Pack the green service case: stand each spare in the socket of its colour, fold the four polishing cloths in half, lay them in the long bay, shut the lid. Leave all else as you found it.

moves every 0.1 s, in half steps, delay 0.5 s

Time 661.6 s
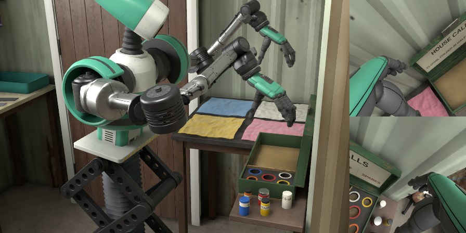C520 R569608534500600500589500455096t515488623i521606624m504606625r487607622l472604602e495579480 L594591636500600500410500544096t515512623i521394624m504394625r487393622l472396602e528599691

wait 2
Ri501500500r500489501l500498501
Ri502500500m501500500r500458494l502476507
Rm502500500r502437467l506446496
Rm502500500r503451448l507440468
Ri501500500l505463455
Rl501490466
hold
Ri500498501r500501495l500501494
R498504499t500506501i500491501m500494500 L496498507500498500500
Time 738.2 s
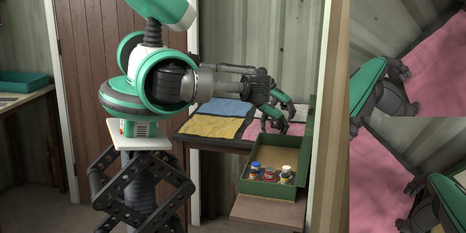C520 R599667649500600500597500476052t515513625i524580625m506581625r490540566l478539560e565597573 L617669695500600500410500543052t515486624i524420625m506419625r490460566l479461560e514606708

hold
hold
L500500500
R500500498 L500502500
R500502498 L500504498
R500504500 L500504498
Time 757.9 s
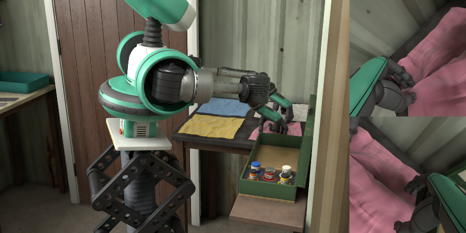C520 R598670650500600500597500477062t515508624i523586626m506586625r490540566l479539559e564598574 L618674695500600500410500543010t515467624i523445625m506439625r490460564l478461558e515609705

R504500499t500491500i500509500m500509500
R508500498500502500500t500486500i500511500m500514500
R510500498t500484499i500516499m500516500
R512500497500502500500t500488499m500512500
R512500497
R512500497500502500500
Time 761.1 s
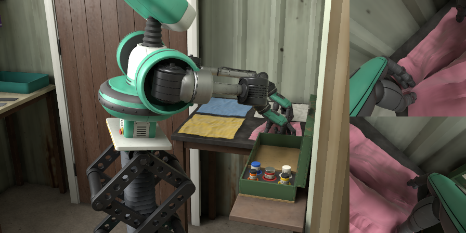C520 R604674649501600499596499473096t515487623i523604625m506607624r490540566l479539559e563600576 L618674695500600501410500543010t515467624i523445625m506440625r490460565l479461559e516609705

Lm500501500
R500504500502500501500m501498501
Rm501498502
R500506500500500502500
hold
Rm500499501
R500506500
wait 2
Rt500507502i500498501m500496500
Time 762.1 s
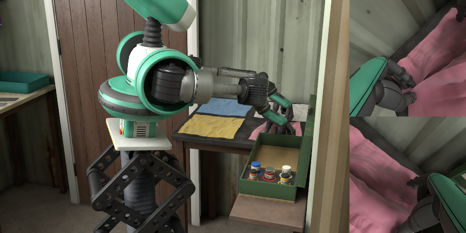C520 R604674648502600500596498473096t515487623i523604625m507606626r490540566l479539559e563600576 L618674695500600501410500543009t515467624i524446626m506440625r490460565l479461559e516609705

Rt500509502i500495501m500494500
Ri500496500
R500504500i500497500
Ri500496500
Ri500495500m500494500
R500506500t500498501
Ri500496500m500494501
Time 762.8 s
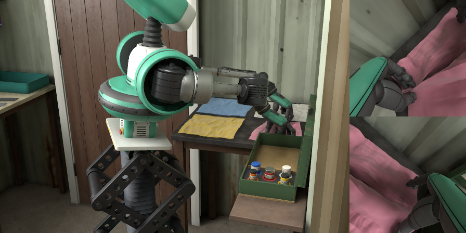C520 R604674649501600499596498473096t515492623i523600626m506606625r490540566l479539559e563600576 L618674695500600500410500543009t515467624i523446626m506440625r490460565l479461559e516609705

Ri500496500m500493501
Ri500496500
Ri500496500
Ri500495500
hold
Ri500495500
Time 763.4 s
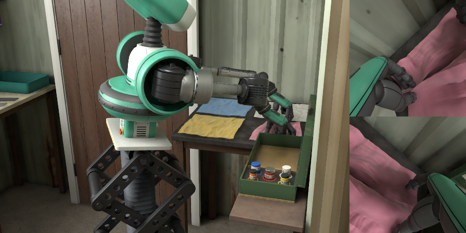C520 R604674648501600500596499473092t515491624i523593626m506604625r490540566l479539559e563600575 L618674695500600500410500543009t515467624i523446626m506440625r490460565l479461559e516609705

Ri500495500m500498500
Ri500495500
Ri500495500
Rm500498501
Ri500495500
Ri500495500
Ri500495500
Ri500495500m500499500
Ri500495500
Ri500495500
R496504501t500503501i500499500m500498501
Rt500515503i500493500m500492501r500500499l500500499
R497506503t500528503i499487499m499485501r500500497l500500497
Rt501537502i499483498m499480500
Rt502534499i499487498m500482500r500500497l501500497
R505508497t502530496i499490498m500486499r500500497
R509508494t503527494i500492498m500491498l501501498
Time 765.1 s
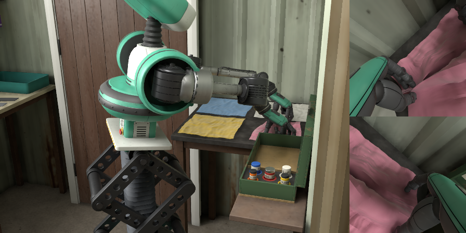C520 R604674648501600500596499473088t515491624i524585625m507604625r490540566l479539559e563600575 L618674695500600500410500543009t515467624i523446626m506440625r490460565l479461559e516609705

R509506494t503523493i500492498m500492498r500500497l500501498
Rt503526490i499481497m500482496l500500498
Rt501517493i499484498r499501497l500500498 Li500501500
R500502500t501511496i498487498m500487498l500501498
R500504502t501514495i497485496m500492499
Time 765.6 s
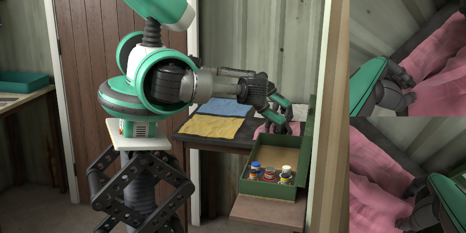C520 R602674649499600500596501474042t514516627i522565623m506582625r491540562l479539555e563600576 L618674695500600500410500543009t515467624i524446626m506440625r490460565l479461559e515609705

R500506500t502516493i496483494m500493499r500501499 Lm500501500
R498508500t502518492i496482494m500494499l500501499
Rt502521491i494483494m499493499r500501499
R497506505m499493498r500501499 Lt500498500
Rt504523490i493483492m500492498r500501499
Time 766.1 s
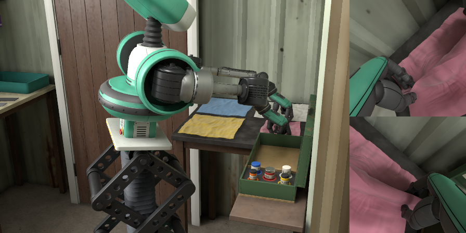C520 R604674648500600500596500473002t516540620i523553624m506561621r490541558l479540552e563600575 L618674695500600500410500543009t515467625i524447626m506441625r490460565l479461559e516609705

Rt504524490 Li500501500
Rm500493497 Li500502500
Rt505525489m499492497
Lm500501500
R500506500m499492496 Lt500497499
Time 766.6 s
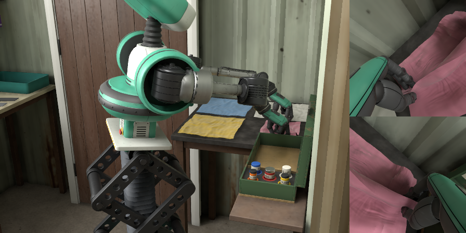C520 R604674649501600500596499473000t514539621i524549625m505555621r490542556l478542551e563600575 L618674695500600501410500543008t515467625i524447626m506441625r490460565l479461559e516609705

hold
Li500502499
hold
hold
hold
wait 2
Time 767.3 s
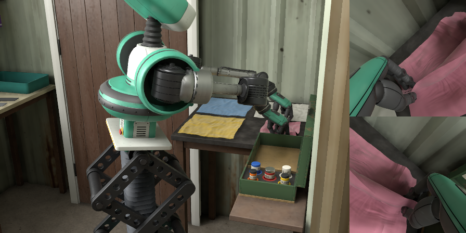C520 R604674649501600500596499473000t514539622i524549625m506554622r490542556l478542551e563600576 L618674695500600500410500543008t515467625i524448626m506442625r490460565l479461559e516609705

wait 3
Lt501490497i499505498m500504498
Lt502480493i497510496m500509496r500499498l500499498
Lt503470487i496515493m499514493r500500497l500500497
Lt504468486i495516493m499514493r500500497
Lt503470486r500500497l501499498
Li492513494r500500497l501499498
Lt503470486i492514494m499514493l500499498
Li493515493r500499497l500500498
Li493516493l500500498
Li494517492r499499498l500499498
Lt505470486i497518492r499499498
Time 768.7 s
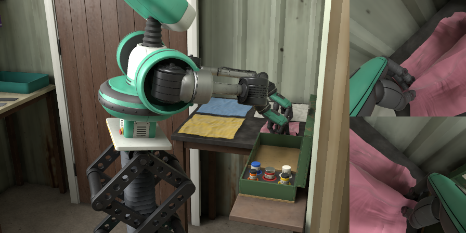C520 R604674649501600500596499473000t514539622i524549625m506554622r490542556l478542551e563600576 L618674695500600500410500543000t516462624i528450625m506445625r490460561l479460555e516609705

Ll500499499
Lm501514492r500499499
Lr500499499
R498504500 L499506504
R498500500 L499502504t504469485i495518492m496514493
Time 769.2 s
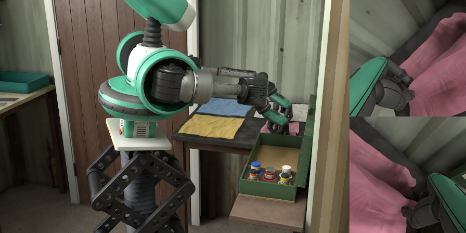C520 R604674649501600500596499473000t514539622i524549625m506554622r490542556l478542551e563600576 L618674695500600500410500543000t515462623i525449626m504445625r490459557l479459552e516609705

R500494500 L501496504
R500488500 L500490502
R500482498 L498482500m499515492
R500476498 L498476500t505468485
R500474498 L500474500
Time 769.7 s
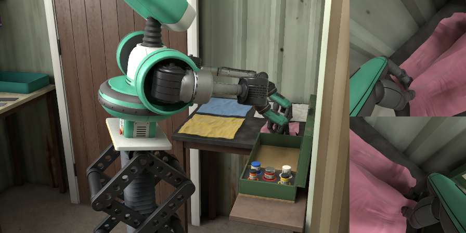C520 R604674649501600500596499473000t514539622i524549625m506554622r490542556l478542551e563600576 L618674694500600500410500543000t515462624i523448626m509446624r490457556l478458551e515609705

R500476500 L500474500
R500478500 L500476500m500516492
R500476500 L500476500i492517492
R500476498 L500476500
R500476498 L500476500
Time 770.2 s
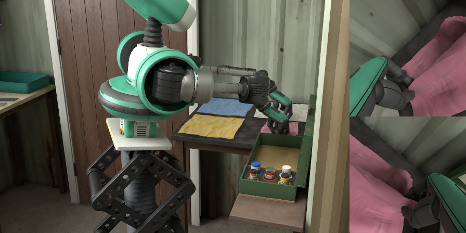C520 R604671649500600500596500473000t514539622i524549625m506554622r490542556l478542551e564598575 L618671695500600501410499543000t514462624i526450626m505445625r490457556l478458551e515608706

R500478500 L500476500
R500476500 L500476500
R500478500 L500478500
R498482499 L500480500
R498486499 L500484500
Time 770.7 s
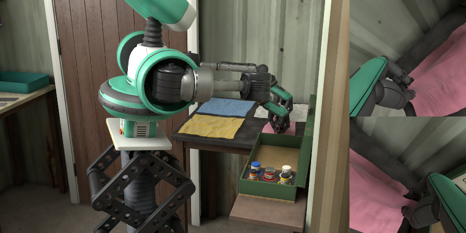C520 R604664649500600500596500473000t514539622i524549625m506554622r490542556l478542551e565595574 L618665695500600501410499543000t515462624i525449626m503447625r490457556l478458551e514605708

R500490500 L498490500
R500494500 L498494500
hold
R500498498
hold
